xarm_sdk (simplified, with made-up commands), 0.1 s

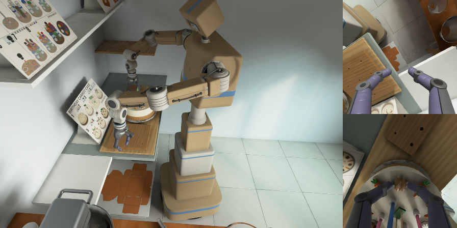R 424 -342 978, 1 0 -100, -96 -28 0, 31, tips 0 -24 147, 0 24 147. L 500 257 1021, 1 0 -100, 66 75 0, 34, tips 0 26 146, 0 -26 147. Base. Camera 404 1094 1893, -15 -77 -62, -98 17 3
right.set_servo_cartesian([423.7, -341.8, 978.3, -179.7, -0.2, -73.5])
right.set_gripper_position(210)
right.move_thumb(0.0, -23.6, 146.5)
right.move_index(0.0, 24.2, 146.6)
left.set_servo_cartesian([500.3, 257.0, 1020.6, 179.7, 0.3, 138.5])
left.set_gripper_position(232)
left.move_thumb(0.0, 25.5, 146.4)
left.move_index(0.0, -25.5, 147.0)
base.move(0.0, 0.0, 0.0)

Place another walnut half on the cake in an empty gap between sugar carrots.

right.set_servo_cartesian([423.6, -341.6, 978.4, -179.7, -0.2, -73.5])
right.set_gripper_position(230)
right.move_thumb(0.0, -26.0, 146.5)
right.move_index(0.0, 24.7, 146.6)
left.set_servo_cartesian([500.2, 256.9, 1020.8, 179.7, 0.4, 138.5])
left.move_thumb(0.0, 25.4, 146.4)
left.move_index(0.0, -26.5, 147.0)
